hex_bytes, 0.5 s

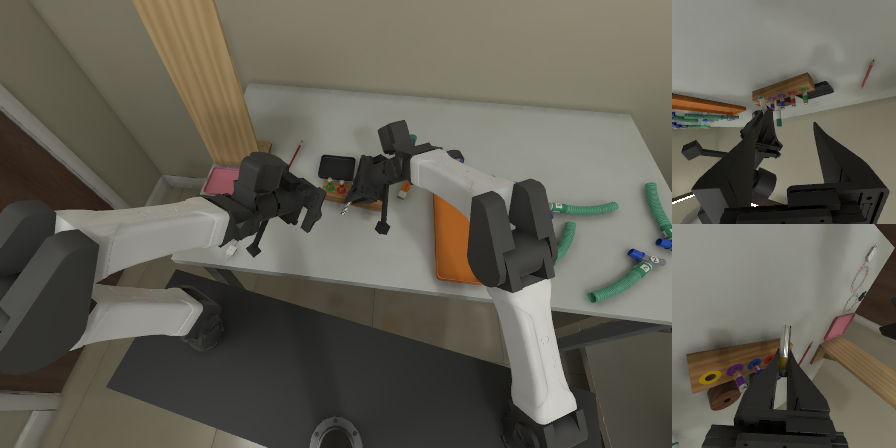R 34 643 446, -60 75 29, -78 -62 -2, 11. L -70 588 388, 53 58 62, -76 -1 65, 75. Camera 730, 0 86 51, 100 0 0

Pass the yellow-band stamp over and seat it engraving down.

64A6E3736A4262A4C9FDE7F19187C477C852799000
